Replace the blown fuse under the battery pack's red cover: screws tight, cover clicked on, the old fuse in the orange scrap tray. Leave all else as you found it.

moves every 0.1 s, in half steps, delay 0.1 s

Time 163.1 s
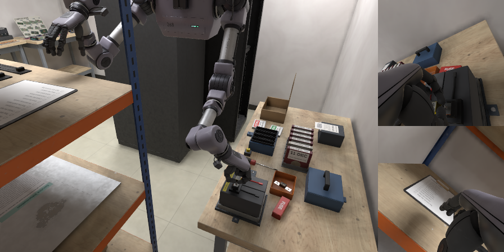C531 R399551459489597477467474409096t515488623i526605624m505606625r484606622l460602603e395577535 L546657411500600500400500492000t515465609i521448610m505455562r488457555l472460551e535593488

hold
L500502500
L500504500
L499504498
L499504498500504500500t503492496i500507497
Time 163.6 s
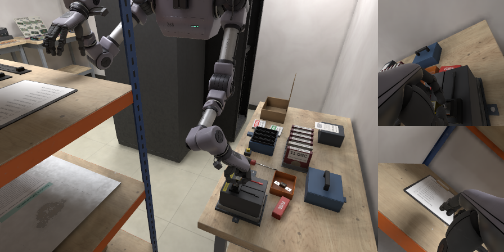C531 R399551459489597477467474409096t515488623i526605624m505606625r484606622l460602603e395577535 L546658411500600500400500492000t515465609i521448610m505455562r488457555l472460551e535593488

L499502498500524500500
L499502498500546500500
L499502498500564500500
L499502498500568500500
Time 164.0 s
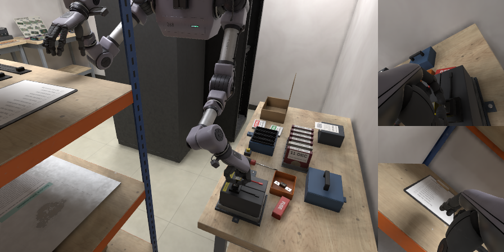C531 R399551459489597477467475409096t515488623i526605624m505606625r484606622l460602603e395577535 L546658411500600500400500508000t515465609i521447610m505455562r488457555l472460551e537596492

L500502500500546500500
L500502500
L500502500500504500500
hold
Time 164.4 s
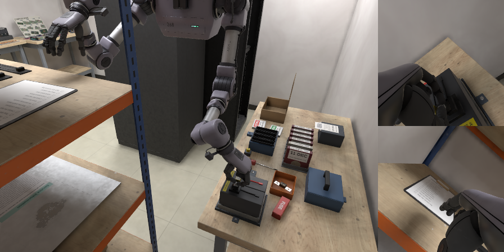C531 R399551459489597477467475409096t515488623i526605624m505606625r484606622l460602603e395577535 L546658410500600500408500539000t516465609i521447610m505455562r488457555l472460551e540600500

Lt501494497i499506496
Lt500498499i500502499
Lt500501500i500499500
hold
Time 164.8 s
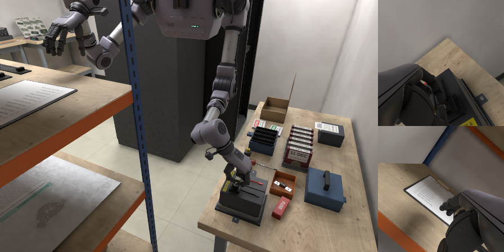C531 R399551459489597477467474409096t515488623i526605624m505606625r484606622l460602603e395577535 L546658410500600500408500540000t516465609i521447610m505455562r488457555l472460551e541600500

Lt500501500i500498500
Lt500502500
Lt500504500i500496500
Lt500506500i501492500m500501503r500501503l500501502
Lt500504500m500502507r500502506l501502505
Lt500501500m500501508r500502508l501503506
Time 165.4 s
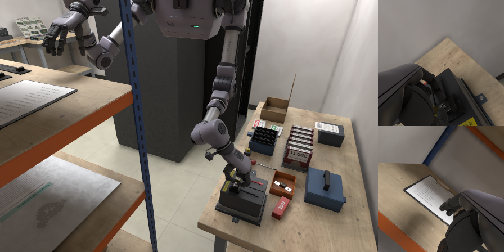C531 R399551459489597477467474409096t515488623i526605624m505606625r484606622l460602603e395577535 L546658410500600500408500540006t516469609i522442610m505455563r488458556l472460551e541600500

Lt500498500i500499499m500501507l500501505
L500496500m500500505r500500504l500500504
L500492500r500500503
L500482500m500500502
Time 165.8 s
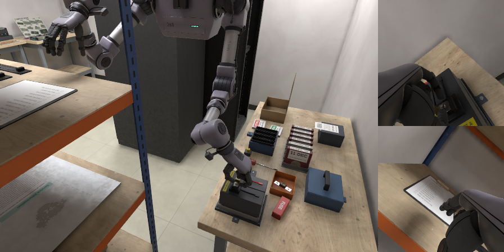C531 R399551459489597477467474409096t515488623i526605624m505606625r484606622l460602603e395577535 L546658410500600500408500540007t516470609i522438609m505457572r489460564l473462558e541600500

L501474502
L509466516500502500500
L524466534500506500500
L545490567500508500500
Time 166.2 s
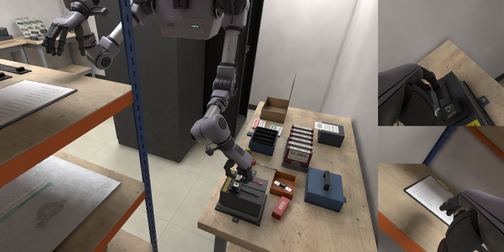C531 R399551459489597477467474409096t515488623i526605624m505606625r484606622l460602603e395577535 L546653411500600500409500541007t516469609i522438609m505457574r489460566l473462559e542601502

L561516592500512500500
L567540603500514500500
L566552601500514500500
L564562595500514500500
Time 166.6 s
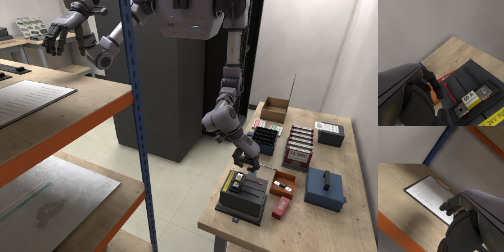C531 R399551459489597477467475409096t515488623i526605624m505606625r484606622l460602603e395577535 L558654428500600500412500548007t516469609i522438609m505457574r489460566l473462559e554605520

L562570594500512500500
L553572580500510500500
L542572566500510500500
L528560541
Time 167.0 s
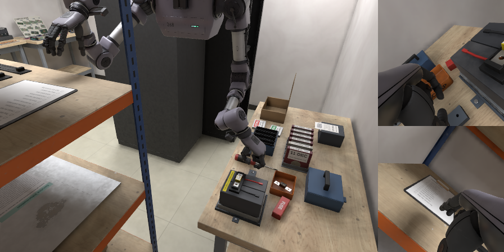C531 R399551459489597477467475409096t515488623i526605624m505606625r484606622l460602603e395577535 L570668447500600500417500555006t516469609i522438609m505457574r489460566l473462559e568603539

L516548524500502500500
L505528509
hold
hold
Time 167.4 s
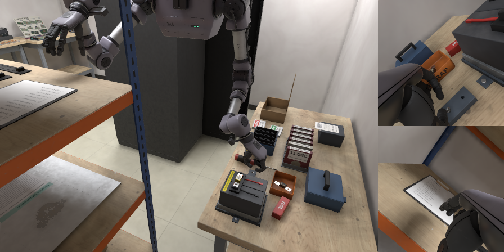C531 R399551459489597477467474409096t515488623i526605624m505606625r484606622l460602603e395577535 L574679453500600500418500558006t516469609i522438609m505457574r489460566l473462559e570602543

hold
L500500500
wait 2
L502510499
L502520499
L500522500
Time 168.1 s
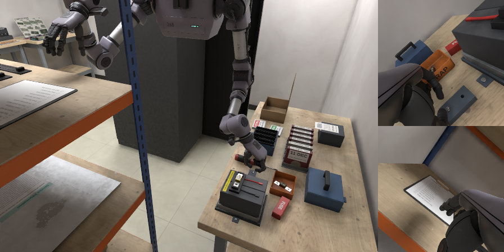C531 R399551459489597477467474409096t515488623i526605624m505606625r484606622l460602603e395577535 L574679453500600500418500558006t516469609i522438609m505457574r489460566l473462559e570602543

L500518500
L500510500
hold
hold
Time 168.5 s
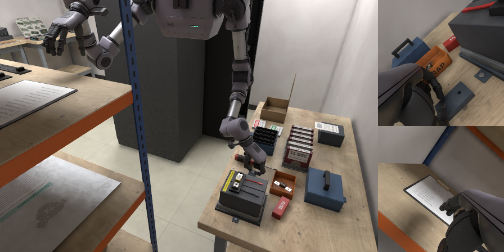C531 R399551459489597477467474409096t515488623i526605624m505606625r484606622l460602603e395577535 L574683453500600500418500558006t516469609i522438609m505457574r489460566l473462559e569603542

L500500500
Lt500499500i500501500
Lt500495500i500505500
hold
Li500505500
Lt500497500i500505500
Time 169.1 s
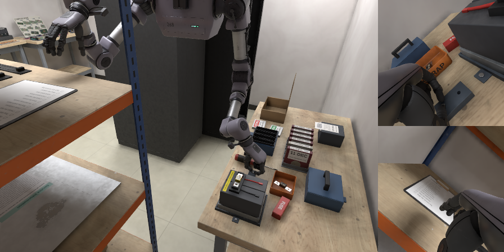C531 R399551459489597477467474409096t515488623i526605624m505606625r484606622l460602603e395577535 L574683453500600500418500558000t516465609i522443609m505457574r489460566l473462559e569603542

Li500505500
Lt500497500i500505500
Lt500500499i500501499
Lt500497497i500503497m500500499r500500499l500500499
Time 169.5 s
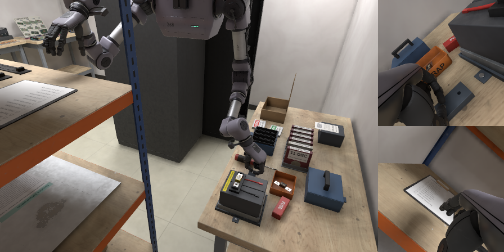C531 R399551459489597477467474409096t515488623i526605624m505606625r484606622l460602603e395577535 L574683453500600500418500558000t516464609i521446610m505457574r489460566l473462559e569603542

Lt501494496i500505496m500500497r500500497l500500497
hold
L500496500t501493497i499506497m500500497r500500497
L500492500m500500497r500500497l500500498
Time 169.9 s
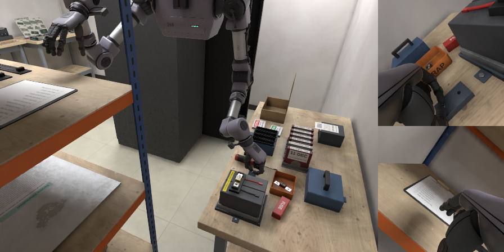C531 R399551459489597477467474409096t515488623i526605624m505606625r484606622l460602603e395577535 L574683453500600500418500558000t515464608i521446609m505457571r489460563l473462556e569603542

L500484500m500500497l500500498
L499474496m500500497r500500497l500500498
L489458485500492500500t502493497m500500497r500499497l500499498
L477442468500480500500
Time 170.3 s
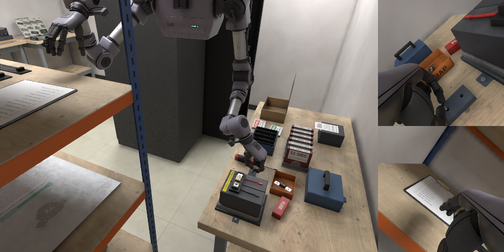C531 R399551459489597477467474409096t515488623i526605624m505606625r484606622l460602603e395577535 L574679453500600500418500557000t515464608i521446610m505457568r489460560l473462554e570602543

L459426446500466500500m500500497r500499497l500499498
L448414429502456499500
L438412419502450499500
L435414416500446500500i499507496m500499498r500499499l500499499
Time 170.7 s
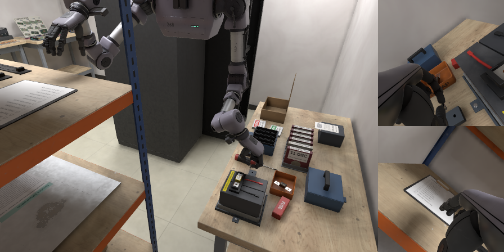C531 R399551459489597477467474409096t515488623i526605624m505606625r484606622l460602603e395577535 L566663442500600500406500535000t515464608i521446610m505457564r488458557l473461552e562605533

L439430421500448500500
L446446429502454499500
L458474446502464499500
L472498465500476500500
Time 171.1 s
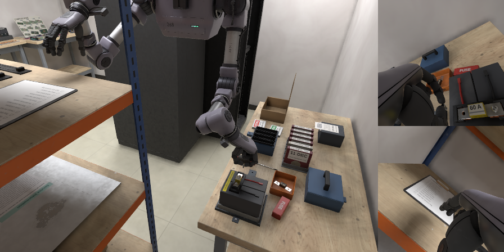C531 R399551459488597477467474409096t515488623i526605624m505606625r484606622l460602603e395577535 L553650426500600500400500500000t515464608i521446610m505456563r488457556l472460551e546603508

L486508483500488500500
hold
hold
hold
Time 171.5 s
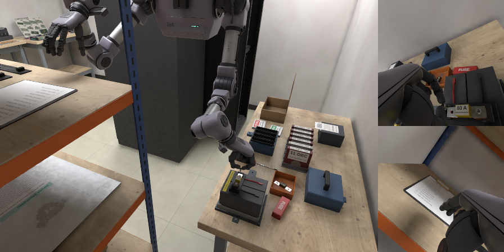C531 R399551459489597477467474409096t515488623i526605624m505606625r484606622l460602603e395577535 L551650422500600500400500492000t515464608i521446610m505456563r488457556l472460551e541600501

hold
L502506499
L503512501
L501516502
L500518500
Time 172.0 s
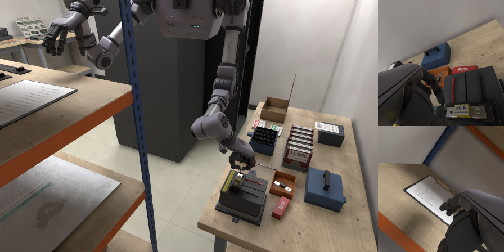C531 R399551459489597477467474409096t515488623i526605624m505606625r484606622l460602603e395577535 L551652422500600500400500492000t515464608i521446610m505456563r488457556l472460551e542600501

L500516500
L500514500
L500512500
L500510500
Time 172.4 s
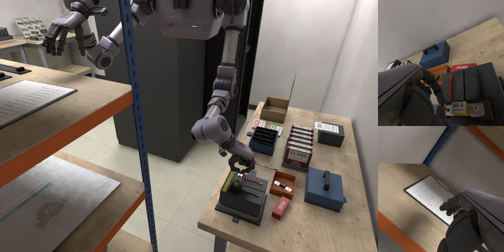C531 R399551459489597477467474409096t515488623i526605624m505606625r484606622l460602603e395577535 L551655423500600500400500492000t515464608i521446610m505456563r488457556l472460551e541600501

hold
L500504500
L500506500
L500506500t503493497i499507495m500499500
